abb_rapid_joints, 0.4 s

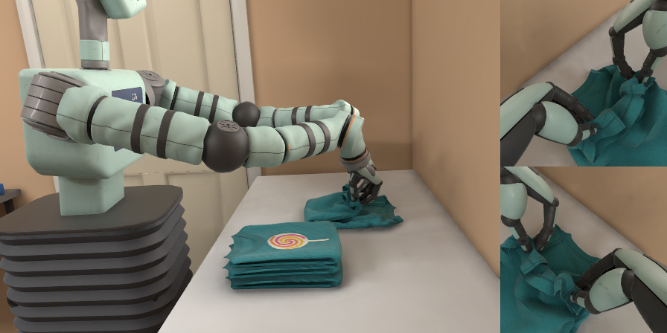R joints 76 17 -53 48 87 -74 62, 629 18 65, -33 33 -89, 94 13 -30, 1, tips 14 33 104, 17 46 105, 5 47 105. L joints 70 27 -40 46 96 -83 35, 639 113 63, -40 -25 -88, -89 32 31, 0, tips 14 -34 104, 18 -47 105, 3 -47 104. Torso joints 237. Base. Camera 479 -936 391, -10 97 -23, 99 8 -9
T_ROB_R: MoveAbsJ [76.3,17.3,-52.9,48.1,86.8,-73.6,62.1], vmax, fine, tool0;
T_ROB_R: g_MoveTo 0.6;
T_ROB_R: Set_thumb [13.8,33.2,103.7];
T_ROB_R: Set_index [16.7,46.1,104.6];
T_ROB_R: Set_middle [4.5,46.7,104.9];
T_ROB_L: MoveAbsJ [70.2,27.1,-40.2,45.9,96.3,-83.0,35.1], vmax, fine, tool0;
T_ROB_L: g_MoveTo 0.0;
T_ROB_L: Set_thumb [14.0,-34.4,103.7];
T_ROB_L: Set_index [18.0,-46.7,105.1];
T_ROB_L: Set_middle [3.0,-47.3,104.3];
Set_torso [236.7];
Set_base [0.0,0.0,0.0];

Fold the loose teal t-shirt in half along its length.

T_ROB_R: MoveAbsJ [78.0,13.3,-51.7,37.7,87.2,-70.4,54.5], vmax, fine, tool0;
T_ROB_R: g_MoveTo 0.0;
T_ROB_R: Set_thumb [16.8,62.2,87.7];
T_ROB_R: Set_index [16.6,28.1,95.4];
T_ROB_R: Set_middle [4.0,38.0,100.3];
T_ROB_L: MoveAbsJ [73.4,22.6,-39.5,34.0,95.5,-79.7,27.1], vmax, fine, tool0;
T_ROB_L: Set_thumb [17.0,-62.1,88.2];
T_ROB_L: Set_index [16.1,-26.9,95.0];
T_ROB_L: Set_middle [3.8,-37.9,99.5];
Set_base [0.0,0.1,0.0];
